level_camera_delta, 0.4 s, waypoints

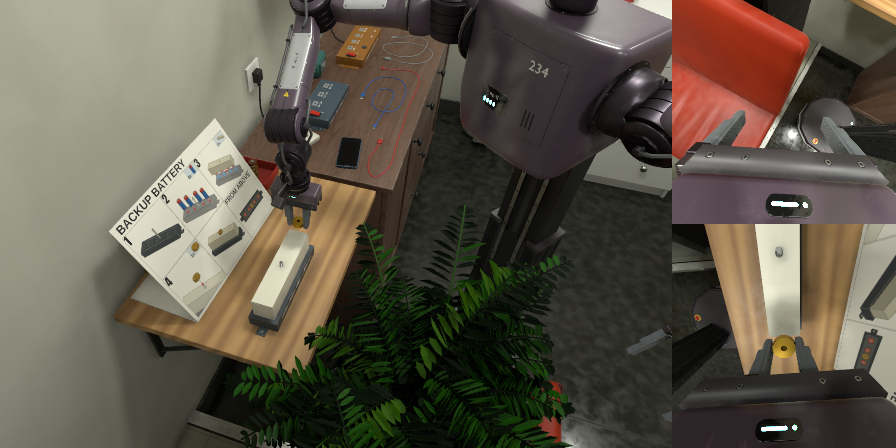R -87 894 827, 0 100 0, -96 0 29, 31. L 562 819 379, -56 83 -4, -11 -3 99, 110. Base. Camera 1879, 1 74 68, 100 -1 0

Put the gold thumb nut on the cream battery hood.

R469482411500502500470 L500500501 B500500500
